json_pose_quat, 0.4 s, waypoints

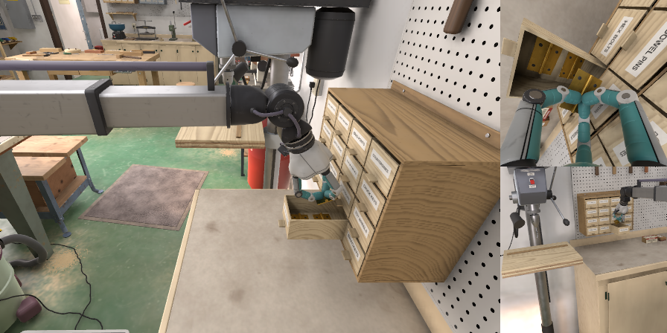R 119 -935 236, 0 -50 -87, 2 -87 50, 2, tips 0 -12 132, 6 2 132, -6 4 132. Camera -362 -738 606, 85 -3 -52, -2 -100 3
{"arm": {"position": [0.119, -0.935, 0.236], "rotation": [0.258, 0.966, 0.008, -0.002], "gripper": 0.002, "thumb": [0.000, -0.012, 0.132], "index": [0.006, 0.002, 0.132], "middle": [-0.006, 0.004, 0.132]}}

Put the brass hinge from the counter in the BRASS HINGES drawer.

{"arm": {"position": [0.120, -0.938, 0.235], "rotation": [0.259, 0.966, 0.006, -0.002], "gripper": 0.000, "thumb": [0.000, -0.009, 0.131], "index": [0.003, 0.002, 0.129], "middle": [-0.002, 0.002, 0.129]}}
